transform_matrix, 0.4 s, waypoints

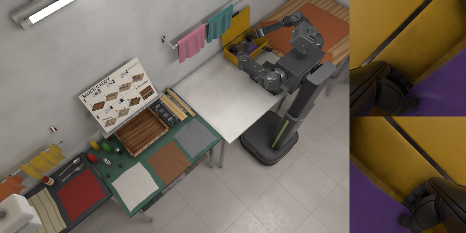R 632 -248 46, 6 0 -100, 100 0 6, 12, tips 12 26 104, 18 51 106, 4 52 105, -11 51 103, -24 55 93. L 632 -81 46, 5 0 -100, -100 0 -5, 13, tips 13 -27 105, 19 -52 106, 4 -53 105, -12 -53 103, -24 -56 93. Base. Camera -378 1196 1821, 43 -23 -87, -63 -77 -10
right matrix: -0.004 0.998 0.056 0.632 1.000 0.004 0.001 -0.248 0.001 0.056 -0.998 0.046; gripper: 0.012; thumb: 0.012 0.026 0.104; index: 0.018 0.051 0.106; middle: 0.004 0.052 0.105; ring: -0.011 0.051 0.103; little: -0.024 0.055 0.093
left matrix: 0.000 -0.998 0.055 0.632 -1.000 0.000 -0.005 -0.081 0.005 -0.055 -0.998 0.046; gripper: 0.013; thumb: 0.013 -0.027 0.105; index: 0.019 -0.052 0.106; middle: 0.004 -0.053 0.105; ring: -0.012 -0.053 0.103; little: -0.024 -0.056 0.093
base: 0.000 0.000 0.000

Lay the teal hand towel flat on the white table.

right matrix: -0.004 0.998 0.064 0.635 1.000 0.004 -0.001 -0.248 -0.001 0.064 -0.998 0.047; gripper: 0.027; thumb: 0.013 0.018 0.105; index: 0.018 0.059 0.106; middle: 0.004 0.059 0.105; ring: -0.010 0.059 0.102; little: -0.023 0.061 0.092
left matrix: -0.001 -0.998 0.062 0.634 -1.000 0.001 0.000 -0.081 0.000 -0.062 -0.998 0.047; gripper: 0.027; thumb: 0.013 -0.019 0.105; index: 0.018 -0.059 0.106; middle: 0.004 -0.060 0.105; ring: -0.011 -0.059 0.102; little: -0.024 -0.061 0.092
